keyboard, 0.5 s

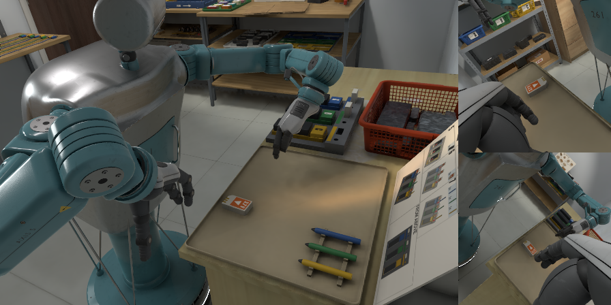R -132 366 389, -1 100 0, 33 1 95, 96, tips 15 -12 123, 21 106 124, 4 106 125. L 92 487 766, -23 96 16, 51 -1 86, 29, tips 15 -16 125, 15 -77 125, 6 -44 74. Base. Camera 1317, -5 54 84, 100 9 0

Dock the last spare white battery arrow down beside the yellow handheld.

L> a66 f7 s82 i10 e1 j17
